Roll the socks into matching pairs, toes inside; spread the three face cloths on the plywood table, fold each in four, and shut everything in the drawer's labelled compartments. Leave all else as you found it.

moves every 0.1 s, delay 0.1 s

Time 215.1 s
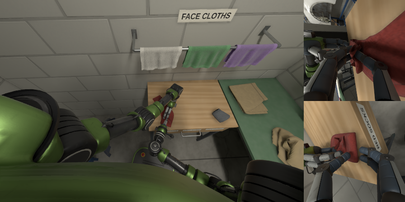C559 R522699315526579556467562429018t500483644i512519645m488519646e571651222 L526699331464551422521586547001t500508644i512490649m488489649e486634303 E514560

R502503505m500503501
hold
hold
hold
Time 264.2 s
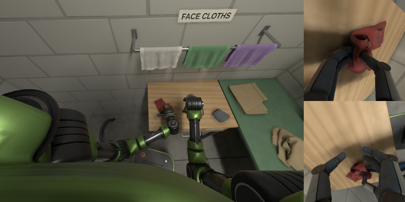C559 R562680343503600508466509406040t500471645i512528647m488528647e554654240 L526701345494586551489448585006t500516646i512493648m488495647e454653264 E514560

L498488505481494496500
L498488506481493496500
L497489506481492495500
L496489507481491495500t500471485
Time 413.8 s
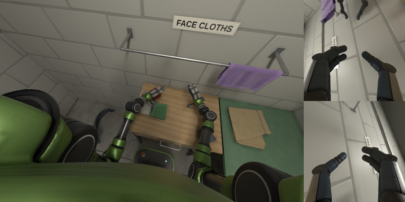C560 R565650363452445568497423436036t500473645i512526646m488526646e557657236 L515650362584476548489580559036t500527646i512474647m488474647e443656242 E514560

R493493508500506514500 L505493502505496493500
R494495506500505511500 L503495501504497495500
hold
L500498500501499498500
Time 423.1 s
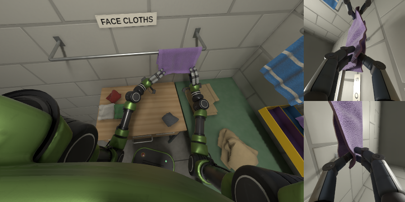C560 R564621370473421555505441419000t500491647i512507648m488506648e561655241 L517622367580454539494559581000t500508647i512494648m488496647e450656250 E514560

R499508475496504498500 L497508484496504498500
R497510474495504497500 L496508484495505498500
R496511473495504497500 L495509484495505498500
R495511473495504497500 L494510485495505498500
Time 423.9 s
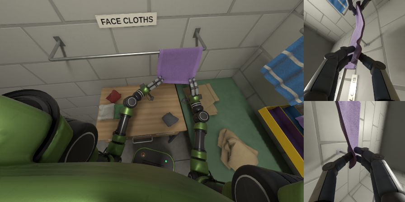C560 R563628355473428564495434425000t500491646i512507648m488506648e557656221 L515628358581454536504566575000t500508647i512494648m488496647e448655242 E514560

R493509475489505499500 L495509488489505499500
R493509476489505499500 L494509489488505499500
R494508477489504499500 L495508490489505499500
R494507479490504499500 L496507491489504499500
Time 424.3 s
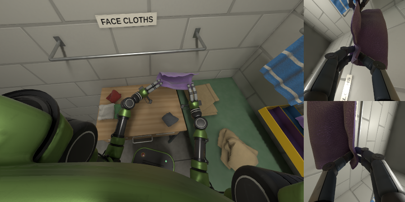C560 R560632347476438575490425435000t500491646i512507648m488506648e555654209 L513632354583458536510575565000t500508647i512494648m488496647e448655239 E514560

R495505482491503499500 L496506493491503500500
R496504486493503500500 L497505494493503500500
R497502491495502500500 L498503496496502500500
hold
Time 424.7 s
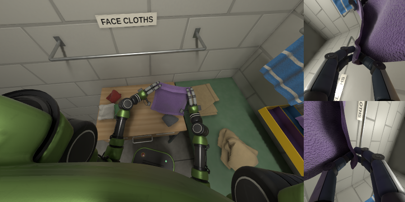C560 R559635341478447582487418444000t500492646i512507648m488506647e554652200 L512634352584461537513582556000t500508646i512494648m488496647e448654237 E514560

hold
R500501499
R500500499
hold
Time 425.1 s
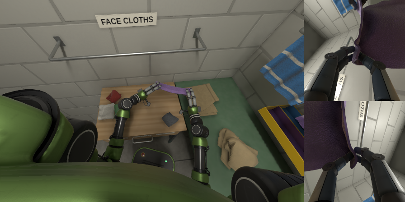C560 R558635340479449583486417446000t500492646i512507648m488506647e554651199 L512635352585462537513583555000t500508646i512494648m488496647e448654237 E514560

hold
hold
hold
hold
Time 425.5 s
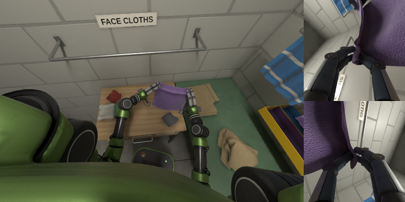C560 R558635340479449583486417446000t500492646i512507648m488506647e554651199 L512635352585462537513583555000t500508646i512494648m488496647e449654237 E514560

hold
hold
hold
hold
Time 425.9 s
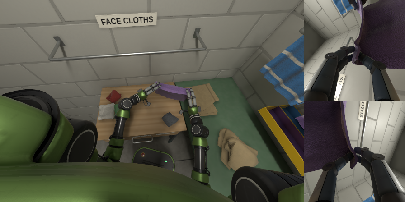C560 R558635340479449583486417446000t500492646i512507648m488506647e554651199 L512635352585462537513583555000t500508646i512494648m488496647e449654237 E514560

hold
hold
hold
hold
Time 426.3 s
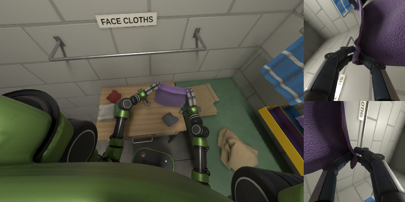C560 R558635340479449583486417446000t500492646i512507648m488506647e554651199 L512635352585462537513583555000t500508646i512494648m488496647e449654237 E514560

hold
hold
hold
hold
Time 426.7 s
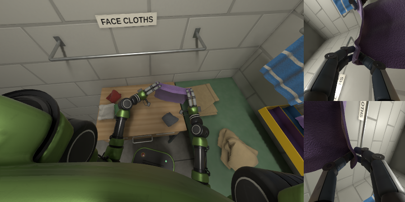C560 R558635340479449583486417446000t500492646i512507648m488506647e554651199 L512635352585462537513583555000t500508646i512494648m488496647e449654237 E514560

hold
hold
hold
hold
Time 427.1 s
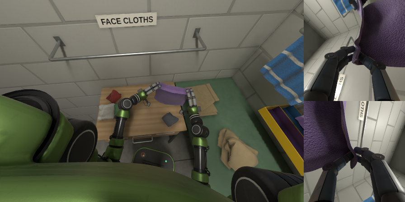C560 R558635340479449583486417446000t500492646i512507648m488506647e554651199 L512635352585462537513583555000t500508646i512494648m488496647e449654237 E514560

hold
hold
hold
hold
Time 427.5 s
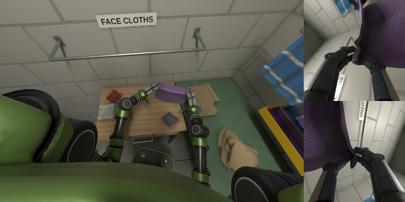C560 R558635340479449583486417446000t500492646i512507648m488506647e554651199 L512635352585462537513583555000t500508646i512494648m488496647e449654237 E514560

hold
hold
hold
hold
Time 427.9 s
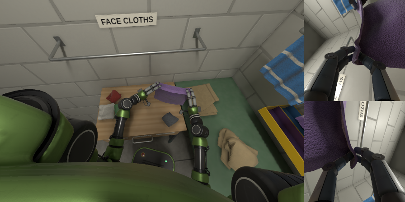C560 R558635340479449583486417446000t500492646i512507648m488506647e554651199 L512635352585462537513583555000t500508646i512494648m488496647e449654237 E514560

B500500501
B501501510
B504504526
B506506543
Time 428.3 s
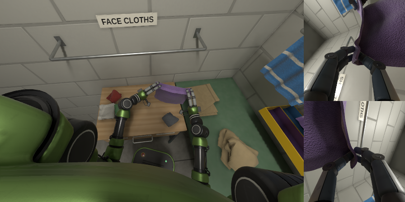C560 R557635340479449583487417446000t500492646i512507648m488506647e554651199 L511635352584462538513583555000t500508646i512494648m488496647e448654237 E514560

B508508555
B509509563
B509510565
B508510562
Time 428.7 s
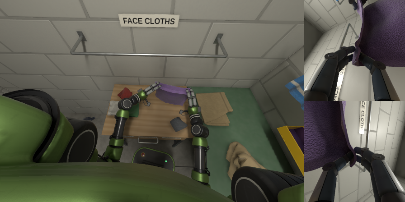C560 R557636345479449583487417446000t500492646i512507648m488505647e552652206 L510636356584462538513583555000t500508647i512494648m488496647e446655241 E514560

B507508554
B505506542
Ri500476487 B503504526
hold
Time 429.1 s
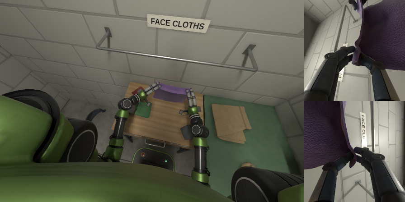C560 R556636345478449583487417446000t500492646i512507648m488505647e553653203 L509636356584462538513583555000t500508647i512494648m488496647e448656241 E514560

hold
hold
hold
hold
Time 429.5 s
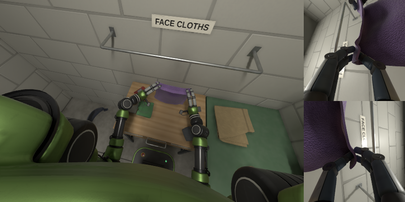C560 R558636344479449584486417446000t500492646i512507648m488505647e553653203 L511636356585462537513583555000t500508647i512494648m488496647e448656242 E514560

hold
hold
hold
hold
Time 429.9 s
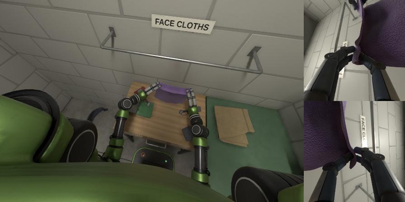C560 R558636344479449584486417446000t500492646i512507648m488505647e553653203 L511636356585462537513583555000t500508647i512494648m488496647e448656242 E514560

hold
hold
hold
hold
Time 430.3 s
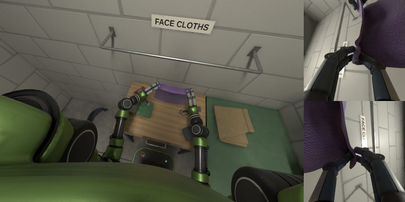C560 R558636344479449584486417446000t500492646i512507648m488505647e553653203 L511636356585462537513583555000t500508647i512494648m488496647e448656242 E514560

hold
hold
hold
hold
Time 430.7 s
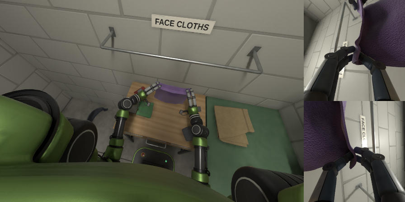C560 R558636344479449584486417446000t500492646i512507648m488505647e553653203 L511636356585462537513583555000t500508647i512494648m488496647e448656242 E514560

hold
hold
hold
hold
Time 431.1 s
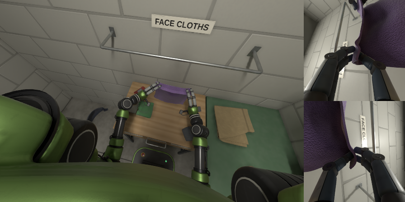C560 R558636344479449584486417446000t500492646i512507648m488505647e553653203 L511636356585462537513583555000t500508647i512494648m488496647e448656242 E514560

hold
hold
hold
hold
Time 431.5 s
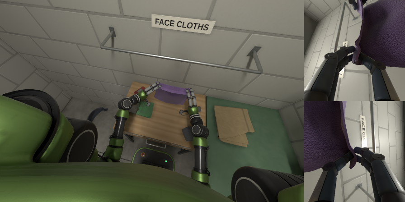C560 R558636344479449584486417446000t500492646i512507648m488505647e553653203 L511636356585462537513583555000t500508647i512494648m488496647e448656242 E514560

hold
hold
hold
hold
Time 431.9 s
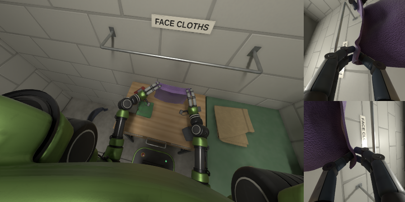C560 R558636344479449584486417446000t500492646i512507648m488505647e553653203 L511636356585462537513583555000t500508647i512494648m488496647e448656242 E514560

hold
hold
hold
hold
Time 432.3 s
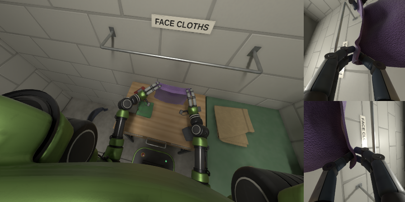C560 R558636344479449584486417446000t500492646i512507648m488505647e553653203 L511636356585462537513583555000t500508647i512494648m488496647e448656242 E514560

R500502499496500501500 L500502499496499501500
R501504499492500502500 L500505499492499501500
R502507499487500503500 L501508499486498502500
R503510499483500504500 L502511500482498503500
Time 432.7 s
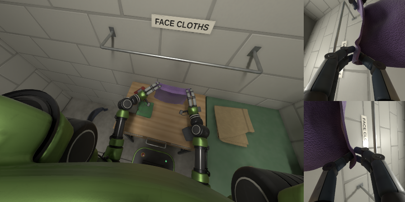C560 R558637344480451585487416448000t500492646i512507648m488505647e553652203 L511636356585463538513584553000t500508647i512494648m488496647e448656241 E514560

R504512500480500505500 L502513501479498504500
R504513500479500505500 L502514501478497504500
R504512501479500505500 L502514502478497505500
R503513502478500505500 L503513502478497505500
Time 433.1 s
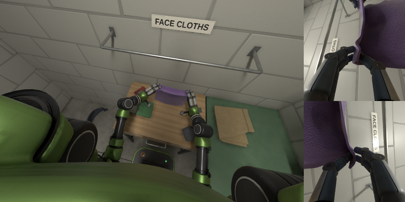C560 R559641345482470594492406468000t500492646i512507648m488505647e552653203 L512641357585476548508594532000t500508647i512494647m488496647e447656242 E514560

R504513503478500506500 L503513502479497505500
R504513503478500506500 L503514502479496505500
R503513502479500505500 L503514502479496505500
R502515501479500505500 L502515501479496506500
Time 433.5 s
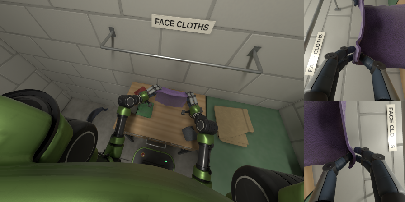C560 R560647346483493598499400492000t500492646i512508648m488505647e553654208 L513646358584494555502600508000t500508647i512494647m488496647e447656245 E514560

R500517497481500504500 L501517497481497505500
R499519493483500504500 L499520493483497505500
R497522487484500504500 L497523487484497505500
R496523484485500504500 L496524483485497505500
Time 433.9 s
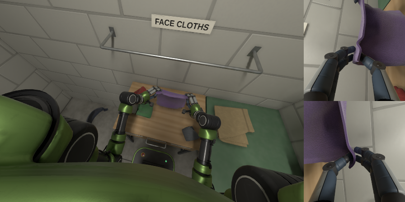C560 R561653345483514597504401515000t500492646i512508648m488505647e554655214 L513653358581512557496599485000t500508647i512494647m488496647e448657249 E514560

R495524481486500503500 L496525480486497504500
R495525480487500503500 L496526480488498504500
R494526479489499503500 L495527479490498503500
R494527478491499502500m500478488 L494527478492499503500
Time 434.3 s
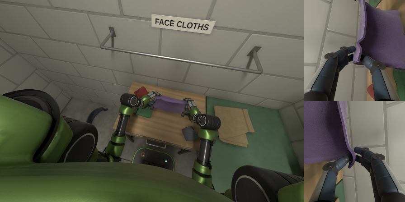C560 R559661340482529594508405531000t500492646i512508648m488505647e554655213 L512662352578525557492595469000t500508647i512495647m488496647e447656246 E514560

R494528476493500502500 L494528475493499502500
R494528474493500501500 L494528474493499502500
R493529473493500502500 L494528473493499502500
R493528473493500502500 L493528472493499502500
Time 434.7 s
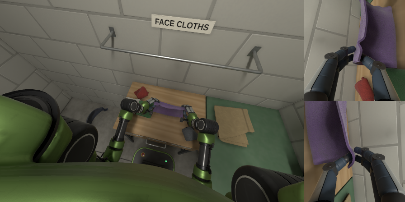C560 R557671332481538591510409540000t500492646i512508648m488505647e552654207 L510671344576532556490591460000t500508647i512495647m488496647e445655240 E514560

R493528473493500502500 L493527472493499502500
R493528472493500501500 L493527472493499503500
R493527472493500501500 L493527472494499503500
R493526473493500502500 L493526473494499503500
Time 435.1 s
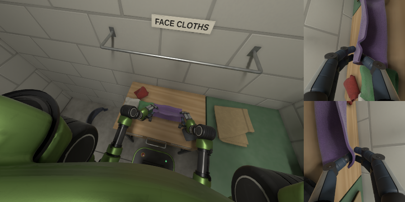C560 R555681323480544587512413547000t500492646i512508648m488505647e551651199 L508681336575539554489587453000t500508647i512495647m488496647e442653232 E514560

R493525473493500502500 L493526472493499502500
R493525472493500502500 L493525472493499502500
R493524472493500502500 L494524472493499503500
R493523473493500502500 L494523473493499503500
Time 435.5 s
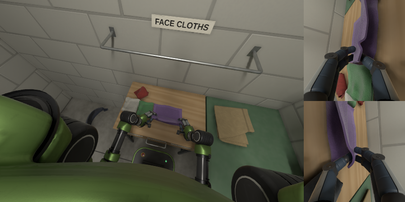C560 R553689314479551584514417554000t500492646i512508648m488505647e550648193 L506690326573545552487583446000t500508647i512495647m488496647e439650226 E514560

R494521474493500502500 L494521474493499503500
R494519475493500501500 L494519475493498503500
R495517477494500501500 L494516477494498503500
R495515479495500501500 L495514478495499502500
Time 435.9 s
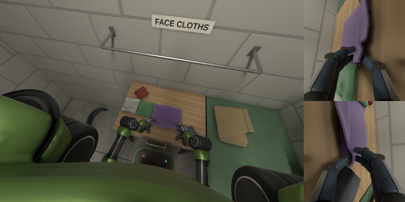C560 R551697306478557579515422560000t500492646i512508648m488505647e549646188 L504697318571551549485578440000t500508647i512495647m488496647e436648221 E514560

R495512480495500501500 L495512480496499502500
R495511481496500501500 L496511481496499502500
R496509483496499501500 L496509483497499502500
R496507486497499501500 L496507486497499502500
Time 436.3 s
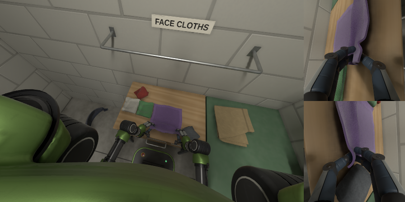C560 R549701299478560576516425564000t500492646i512508648m488505647e548643184 L502701311569555547484575436000t500508647i512495647m488496647e433646218 E514560

R497505489497500501500 L497505489498499502500
R498503492 L498503492498499501500
hold
hold
